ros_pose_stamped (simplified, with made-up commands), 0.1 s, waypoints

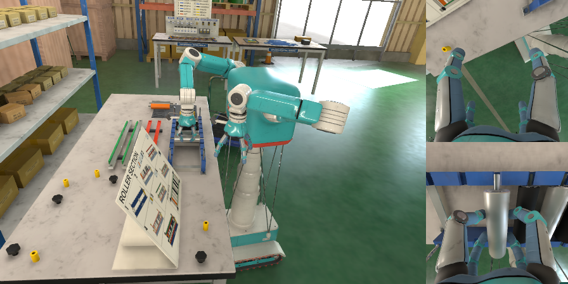R 394 72 940, 1 0 -100, -82 -58 -1, 49, tips 0 -31 123, 31 0 122, 0 32 123, -31 0 122. L 275 421 1067, 0 0 -100, 21 -98 0, 126, tips 0 73 123, 73 0 123, 0 -73 123, -73 0 123. Base. Camera 586 1228 1586, -24 -84 -49, -97 24 6
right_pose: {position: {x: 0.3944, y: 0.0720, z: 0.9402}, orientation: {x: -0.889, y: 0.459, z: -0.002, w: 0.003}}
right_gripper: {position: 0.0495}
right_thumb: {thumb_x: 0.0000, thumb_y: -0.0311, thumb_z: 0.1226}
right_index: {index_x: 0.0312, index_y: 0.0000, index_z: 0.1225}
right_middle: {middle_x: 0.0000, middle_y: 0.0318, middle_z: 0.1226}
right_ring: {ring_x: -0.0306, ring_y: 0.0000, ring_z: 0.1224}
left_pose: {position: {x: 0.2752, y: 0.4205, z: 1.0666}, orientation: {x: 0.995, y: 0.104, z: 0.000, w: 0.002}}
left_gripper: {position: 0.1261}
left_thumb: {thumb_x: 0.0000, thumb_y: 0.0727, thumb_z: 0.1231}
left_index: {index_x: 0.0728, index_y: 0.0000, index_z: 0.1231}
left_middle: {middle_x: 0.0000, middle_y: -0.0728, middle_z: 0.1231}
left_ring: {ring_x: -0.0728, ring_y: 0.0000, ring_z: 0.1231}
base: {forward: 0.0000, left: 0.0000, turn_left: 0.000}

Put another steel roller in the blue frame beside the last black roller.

right_pose: {position: {x: 0.3957, y: 0.0703, z: 0.9243}, orientation: {x: -0.887, y: 0.462, z: -0.003, w: 0.003}}
right_gripper: {position: 0.0345}
right_thumb: {thumb_x: 0.0000, thumb_y: -0.0192, thumb_z: 0.1186}
right_index: {index_x: 0.0154, index_y: 0.0000, index_z: 0.1169}
right_middle: {middle_x: 0.0000, middle_y: 0.0149, middle_z: 0.1166}
right_ring: {ring_x: -0.0155, ring_y: 0.0000, ring_z: 0.1170}
left_pose: {position: {x: 0.2751, y: 0.4198, z: 1.0670}, orientation: {x: 0.995, y: 0.102, z: 0.000, w: 0.001}}
base: {forward: 0.0007, left: 0.0000, turn_left: 0.000}
